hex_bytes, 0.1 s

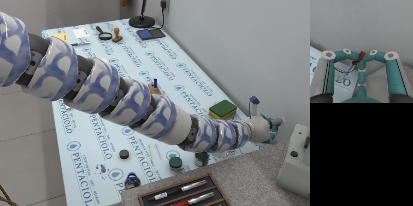R 398 626 692, 83 26 49, 50 6 -87, 4, tips 0 -14 131, 7 5 131, -5 5 131. Camera 723, 0 62 79, 100 0 0

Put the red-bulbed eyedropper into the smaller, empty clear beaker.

800800800800800800FFF800800800800800800800800800
